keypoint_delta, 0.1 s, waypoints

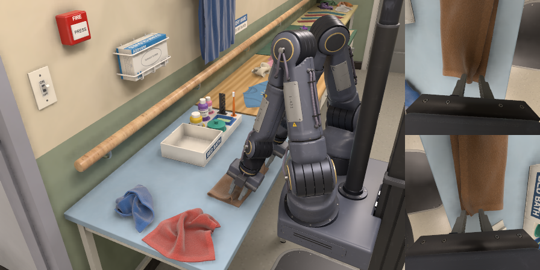R 203 789 1135, -28 94 18, -80 -34 50, 28. L 82 790 952, -29 94 18, 80 34 -50, 28. Base. Camera 830, -2 50 86, 100 4 0

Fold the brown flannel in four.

R504467519512503488514509495 L490474505518501495509509482 B500500500
